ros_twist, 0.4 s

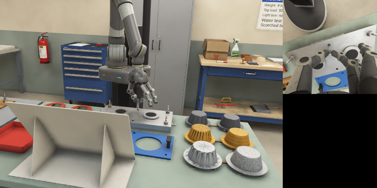R 294 304 102, -1 5 -100, 4 100 5, 6, tips 0 -16 175, 30 96 176, 0 13 178, -30 96 176. Base. Camera 1376 878 549, -84 -43 -32, -47 88 4

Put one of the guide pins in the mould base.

twist: {linear: {x: -0.012, y: -0.001, z: -0.017}, angular: {x: 0.02, y: 0.00, z: 0.00}}
gripper: {position: 0.000}
thumb: {thumb_x: 0.000, thumb_y: 0.000, thumb_z: 0.000}
index: {index_x: 0.000, index_y: 0.000, index_z: 0.000}
middle: {middle_x: 0.000, middle_y: 0.000, middle_z: 0.000}
ring: {ring_x: 0.000, ring_y: 0.000, ring_z: 0.000}
cmd_vel: {linear: {x: 0.000, y: 0.000}, angular: {z: 0.000}}
